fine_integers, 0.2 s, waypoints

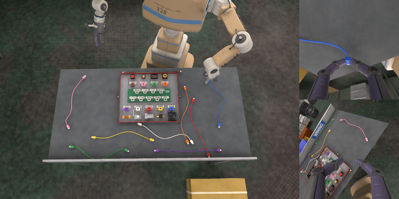R 465 -352 288, 59 2 -81, -53 -74 -41, 27, tips 0 -23 146, 0 21 147. L 320 377 41, -33 11 -94, -24 -97 -3, 7, tips 0 9 145, 0 -15 146. Base. Camera 1083 202 1437, -32 -12 -94, -33 94 0
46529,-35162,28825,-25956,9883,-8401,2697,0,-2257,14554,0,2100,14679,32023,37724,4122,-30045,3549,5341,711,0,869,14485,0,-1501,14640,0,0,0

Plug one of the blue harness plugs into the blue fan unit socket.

46544,-35215,28789,-25961,9884,-8402,2714,0,-2262,14550,0,2108,14644,35882,35028,4759,-30214,2465,2982,0,0,-30,14085,0,499,13840,-11,21,2
